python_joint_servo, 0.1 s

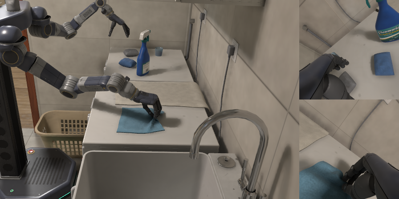R joints -8 55 43 66 -6 -58 -34, 725 -317 38, 35 -2 -94, 93 -4 35, 1, tips 15 34 124, 22 50 125, 4 50 125, -13 47 122, -28 49 109. L joints 68 77 -46 83 65 -93 1, 515 447 178, 0 0 -100, -100 0 0, 96, tips 15 12 123, 21 -106 124, 4 -106 125, -13 -107 122, -28 -104 102. Torso joints 499. Camera 620 -1495 744, 6 88 -47, 100 -4 5
right.servo_j([-0.145, 0.959, 0.756, 1.147, -0.106, -1.007, -0.600])
right.gripper.move(0.001)
right.move_thumb(0.015, 0.034, 0.124)
right.move_index(0.022, 0.050, 0.125)
right.move_middle(0.004, 0.050, 0.125)
right.move_ring(-0.013, 0.047, 0.122)
right.move_little(-0.028, 0.049, 0.109)
left.servo_j([1.182, 1.336, -0.795, 1.453, 1.139, -1.632, 0.013])
left.gripper.move(0.096)
left.move_thumb(0.015, 0.012, 0.123)
left.move_index(0.021, -0.106, 0.124)
left.move_middle(0.004, -0.106, 0.125)
left.move_ring(-0.013, -0.107, 0.122)
left.move_little(-0.028, -0.104, 0.102)
torso.move(0.499)

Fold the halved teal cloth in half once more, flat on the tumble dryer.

right.servo_j([-0.210, 0.786, 0.793, 1.328, 0.164, -0.854, -0.730])
right.gripper.move(0.000)
right.move_thumb(0.017, 0.048, 0.120)
right.move_index(0.020, 0.040, 0.122)
right.move_middle(0.004, 0.046, 0.123)
right.move_little(-0.028, 0.050, 0.109)
left.servo_j([1.182, 1.336, -0.795, 1.453, 1.139, -1.631, 0.013])
